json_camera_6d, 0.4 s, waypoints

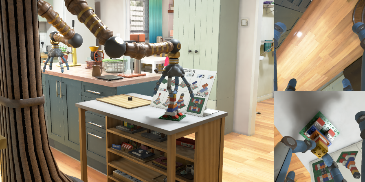R 214 17 1936, 0 98 18, 45 -17 88, 30, tips 0 -25 177, 116 0 177, 0 25 177, -116 0 177. L -683 -182 2768, 0 98 19, 64 14 -76, 195, tips 0 110 179, 110 0 179, 0 -110 179, -110 0 179. Base. Camera 529, 0 -98 -19
{"right": {"position": [0.214, 0.017, 1.936], "rotation": [-0.893, -0.082, 0.442, 0.449, -0.165, 0.878], "gripper": 0.030, "thumb": [0.000, -0.025, 0.177], "index": [0.116, 0.000, 0.177], "middle": [0.000, 0.025, 0.177], "ring": [-0.116, 0.000, 0.177]}, "left": {"position": [-0.683, -0.182, 2.768], "rotation": [0.771, -0.122, 0.625, 0.637, 0.143, -0.758], "gripper": 0.195, "thumb": [0.000, 0.110, 0.179], "index": [0.110, 0.000, 0.179], "middle": [0.000, -0.110, 0.179], "ring": [-0.110, 0.000, 0.179]}, "base": [0.000, 0.000, 0.000]}

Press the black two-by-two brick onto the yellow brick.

{"right": {"position": [0.213, 0.002, 1.934], "rotation": [-0.893, -0.083, 0.442, 0.450, -0.166, 0.878], "gripper": 0.032, "thumb": [0.000, -0.027, 0.177], "index": [0.123, 0.000, 0.174], "middle": [0.000, 0.026, 0.176], "ring": [-0.122, 0.000, 0.173]}, "left": {"position": [-0.683, -0.182, 2.767], "rotation": [0.771, -0.122, 0.625, 0.637, 0.142, -0.758], "gripper": 0.195, "thumb": [0.000, 0.110, 0.179], "index": [0.110, 0.000, 0.179], "middle": [0.000, -0.110, 0.179], "ring": [-0.110, 0.000, 0.179]}, "base": [0.000, 0.000, 0.000]}
